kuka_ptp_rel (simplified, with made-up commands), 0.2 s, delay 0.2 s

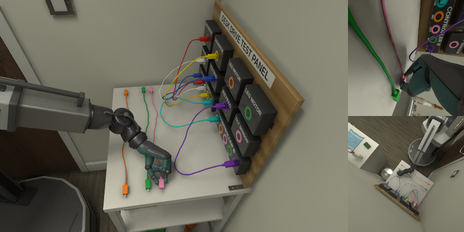R joints -24 62 139 -72 -46 36, 690 117 14, 20 -74 -64, 96 28 -2, 0, tips 15 36 121, 16 63 122, 6 33 80, -8 30 73, -17 31 64. Torso joints 710. Base. Camera 758 -191 644, -7 69 -72, 99 13 2

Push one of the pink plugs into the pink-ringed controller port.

PTP_REL {A1 -0.02, A2 0.26, A3 -1.1, A4 0.24, A5 -0.10, A6 -0.33}
SET_thumb({thumb_x -0.2, thumb_y 1.3, thumb_z -0.6})
SET_middle({middle_x -0.3, middle_y -0.4, middle_z -2.3})
SET_ring({ring_x 0.1, ring_y -0.6, ring_z -2.1})
SET_little({little_x 0.2, little_y 0.4, little_z -1.4})
